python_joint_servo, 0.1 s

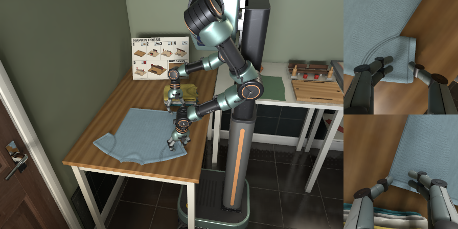R joints -20 -7 90 8 -71 -28, 267 -137 805, -2 24 -97, 92 38 7, 32, tips 0 -25 146, 12 24 147, -12 24 147. L joints -39 -7 99 8 -50 21, 195 157 805, 19 -19 -96, -85 -52 -7, 31, tips 0 25 145, 12 -24 146, -12 -24 146. Torso joints 931. Base. Camera -28 1102 1740, 20 -77 -60, -98 -21 -5
right.servo_j([-0.354, -0.122, 1.563, 0.138, -1.245, -0.487])
right.gripper.move(0.032)
right.move_thumb(0.000, -0.025, 0.146)
right.move_index(0.012, 0.024, 0.147)
right.move_middle(-0.012, 0.024, 0.147)
left.servo_j([-0.686, -0.126, 1.733, 0.139, -0.871, 0.372])
left.gripper.move(0.031)
left.move_thumb(0.000, 0.025, 0.145)
left.move_index(0.012, -0.024, 0.146)
left.move_middle(-0.012, -0.024, 0.146)
torso.move(0.931)
base.move(0.000, 0.000, 0.000)

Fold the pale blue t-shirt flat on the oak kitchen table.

right.servo_j([-0.348, -0.121, 1.544, 0.140, -1.232, -0.488])
right.move_thumb(0.000, -0.026, 0.145)
right.move_index(0.012, 0.024, 0.146)
right.move_middle(-0.012, 0.024, 0.146)
left.servo_j([-0.676, -0.123, 1.710, 0.142, -0.858, 0.372])
left.gripper.move(0.032)
